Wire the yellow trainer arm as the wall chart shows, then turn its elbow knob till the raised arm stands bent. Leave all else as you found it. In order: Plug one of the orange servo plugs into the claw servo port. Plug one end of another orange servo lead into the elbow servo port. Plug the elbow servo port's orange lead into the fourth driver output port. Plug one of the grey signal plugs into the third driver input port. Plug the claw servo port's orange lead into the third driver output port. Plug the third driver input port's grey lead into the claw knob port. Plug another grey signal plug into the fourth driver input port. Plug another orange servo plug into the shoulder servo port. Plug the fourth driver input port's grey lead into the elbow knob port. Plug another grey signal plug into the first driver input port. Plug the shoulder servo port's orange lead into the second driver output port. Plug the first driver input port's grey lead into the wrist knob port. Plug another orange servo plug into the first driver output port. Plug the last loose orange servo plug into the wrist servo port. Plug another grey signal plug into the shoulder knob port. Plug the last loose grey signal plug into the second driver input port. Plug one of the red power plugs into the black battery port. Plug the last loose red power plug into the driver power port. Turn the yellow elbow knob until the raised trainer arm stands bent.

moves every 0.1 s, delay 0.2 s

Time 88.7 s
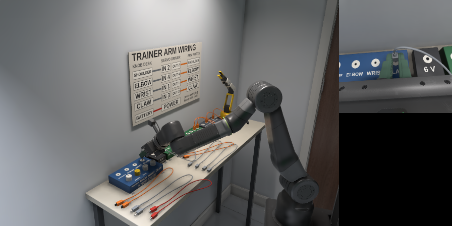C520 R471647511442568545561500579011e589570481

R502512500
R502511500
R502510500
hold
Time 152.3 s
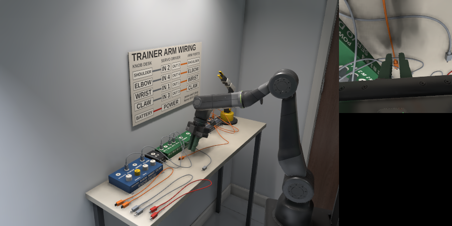C520 R528655538474594480562501422013e612562498

R500508502508498490500
R500512500505498495500
R500513500502499498500
R500510499
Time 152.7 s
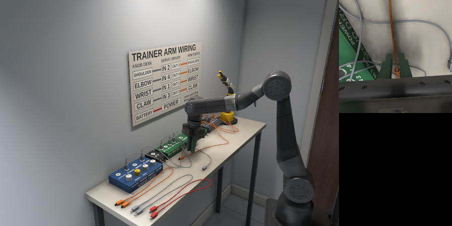C520 R528658539491599492565500424013e606564497

R501505499
hold
hold
R500500500500500500493
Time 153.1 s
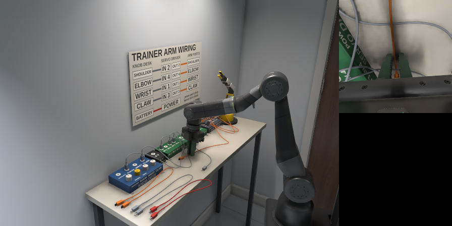C520 R528662539492599493566500425013e604565498

hold
hold
R501499499
hold
hold
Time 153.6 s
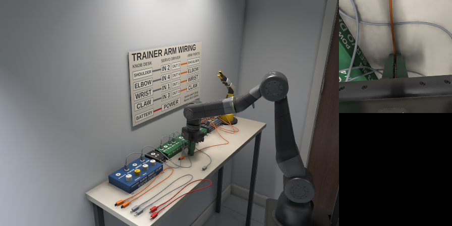C520 R528662539493599493566500425003e604565498

hold
R505499503
R509498507
R514495512
R519492515
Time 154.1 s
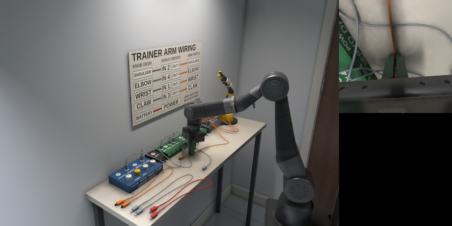C520 R528662539493600493566500425003e604565498

R522488517
R522485518
R523484519
R525484521
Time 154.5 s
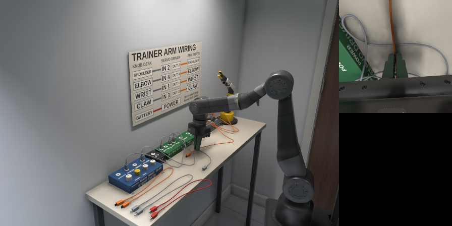C520 R536659546492599493566500425003e609564499

R527486522
R527489523
R528494524
R528498523
